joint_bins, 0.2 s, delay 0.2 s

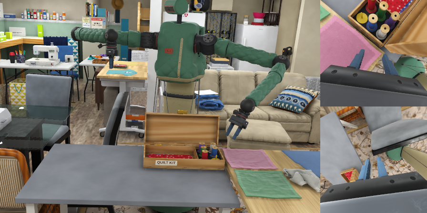R joints 98 73 -91 132 -84 93 -42, 556 -336 473, 0 0 -100, -98 -21 0, 20. L joints 48 79 -77 105 88 -36 -25, 672 510 143, 37 -36 -86, -70 -72 0, 52. Torso joints 872. Base. Camera 2553 594 836, -92 -26 -28, -29 96 5

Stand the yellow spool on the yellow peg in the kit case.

128 128 128 128 128 128 128 46 119 133 129 143 74 134 200 122 128 128 128 128
